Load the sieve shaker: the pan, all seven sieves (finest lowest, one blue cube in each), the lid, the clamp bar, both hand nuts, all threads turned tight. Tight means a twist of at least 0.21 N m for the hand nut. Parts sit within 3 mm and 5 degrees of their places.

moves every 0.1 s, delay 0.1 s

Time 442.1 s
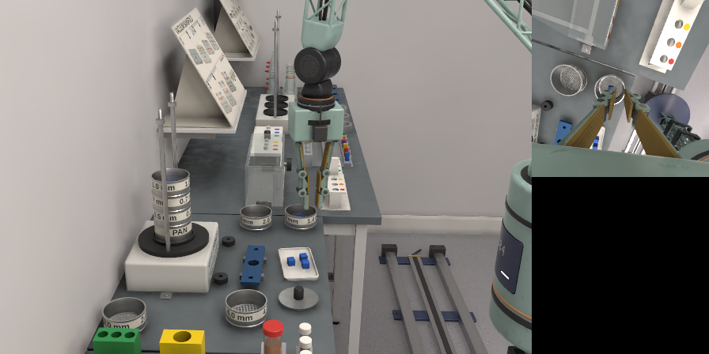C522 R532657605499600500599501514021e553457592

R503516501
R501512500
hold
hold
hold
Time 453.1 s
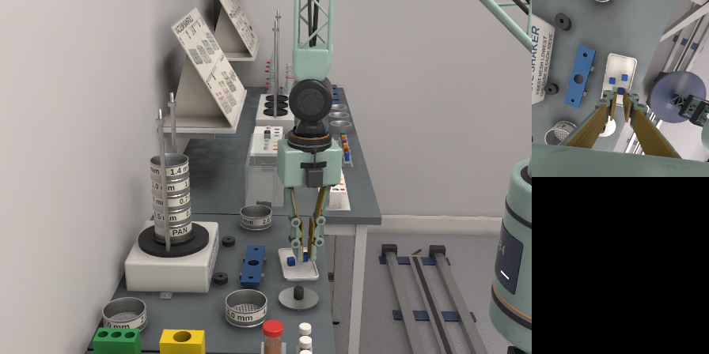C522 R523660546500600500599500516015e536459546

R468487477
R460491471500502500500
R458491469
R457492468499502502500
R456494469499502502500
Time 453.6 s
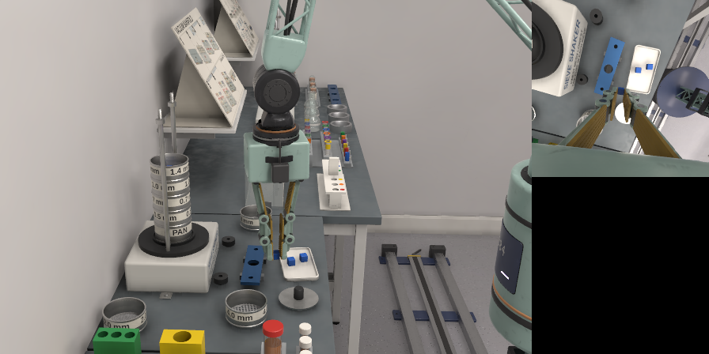C522 R505653534501600501599499514015e539456534

R455494469498502502500
R455495470498502502500
R455497471498502503500
R454499471499502503500
R454499471499502503500
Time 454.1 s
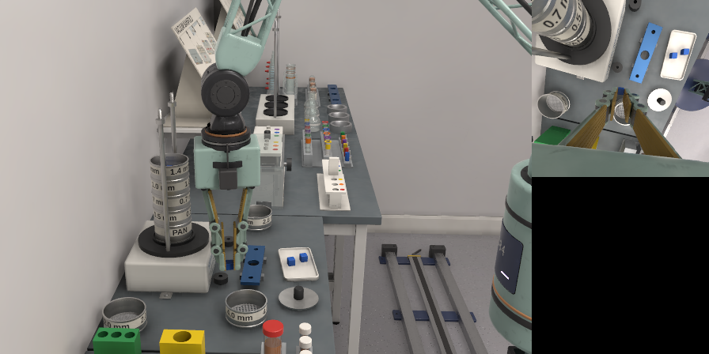C522 R482651518500600500600500509015e535460524

R453500472499503503500
R453502473499503504500
R452503474498502504500
R453504474498502504500
R453505475498502504500
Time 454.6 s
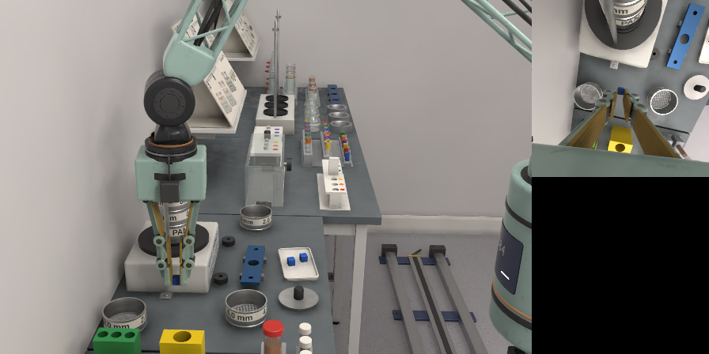C522 R457651504498600500600502505015e528469515

R456506477499503504500
R460506481499503504500
R471504486
R482503491
R492501496499500503500
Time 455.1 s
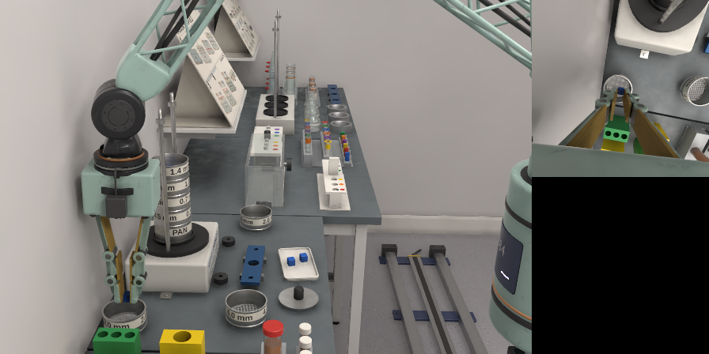C522 R438653494495600500600505501015e520481509

hold
R501501501
hold
hold
hold
R500506500
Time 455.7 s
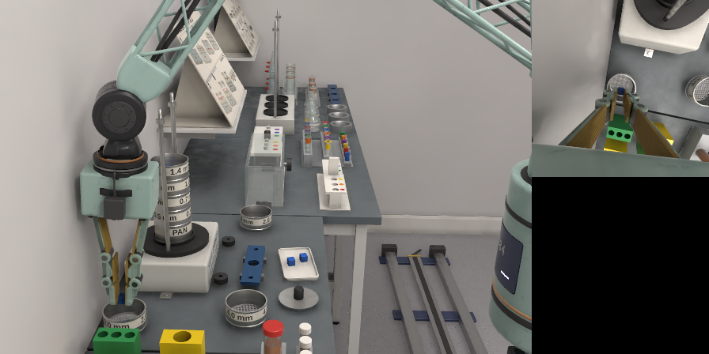C522 R437653493493600499600507501015e520481509

R500513500
R500522500
R500525500
R500521500
R500513500
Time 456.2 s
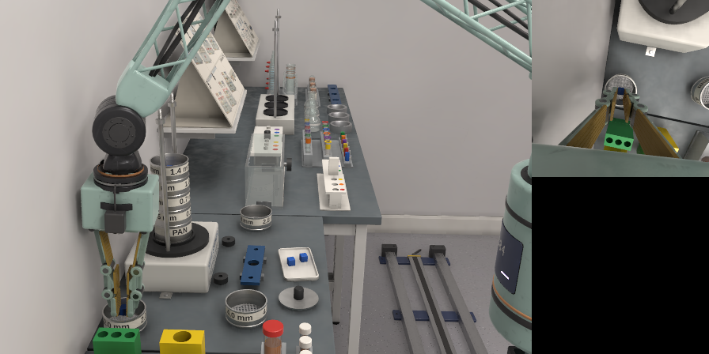C522 R437661493494600499600506501015e517486508

R501506500
hold
hold
hold
R499500500500500500510
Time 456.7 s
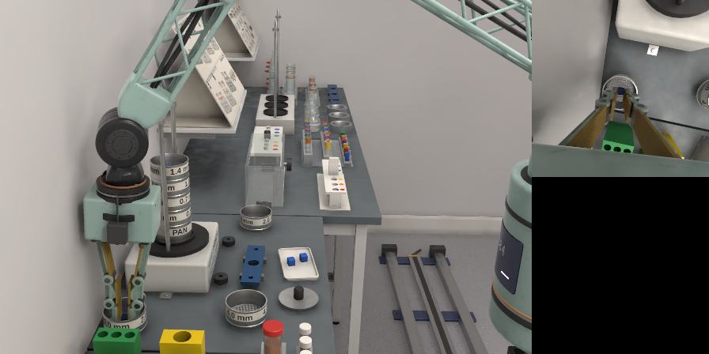C522 R437665493493600499600507501015e516488508

R499500500500500500504
hold
hold
hold
hold
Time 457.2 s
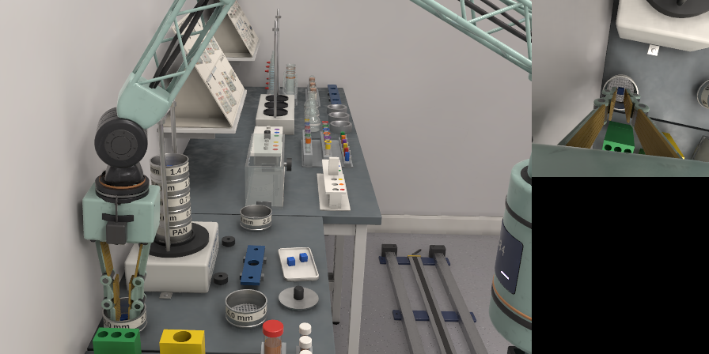C522 R437665493493600499600507501019e516489508

hold
R500499500
R500497500
R500492500
R501487500
R503482500
R507482501500500498500
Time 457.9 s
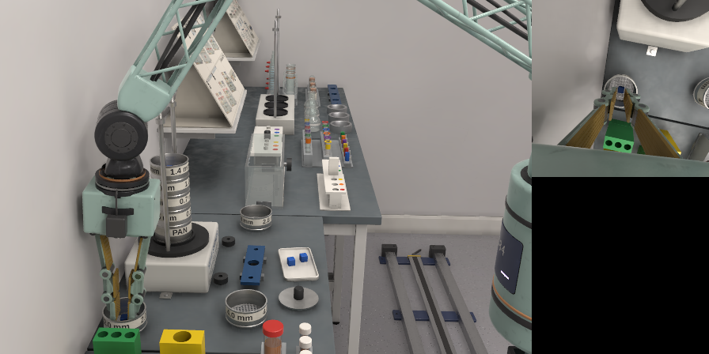C522 R437661493493600499600507501019e517486508

R514488504501500496500
R521496506501500495500
R519507504501500495500
R512513503
R505517501
